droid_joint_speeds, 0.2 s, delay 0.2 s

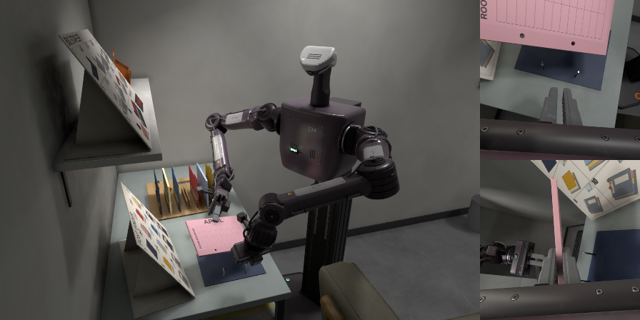R joints 43 73 -93 121 27 -1 124, 485 -121 152, 73 66 -18, 12 -38 -92, 8. L joints 95 34 -111 80 -54 33 -143, 532 81 121, -15 -50 -85, -96 29 0, 7. Torso joints 741. Base. Camera 1115 687 834, -63 -67 -40, -73 69 0

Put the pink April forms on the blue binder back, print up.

[-0.54, -0.53, -0.02, -0.39, 0.71, 0.08, 0.18, 1.00, 0.00, 0.00, 0.00, 0.00, 0.00, 0.00, 0.00, 0.92, 0.000, 0.000, 0.000, 0.00]
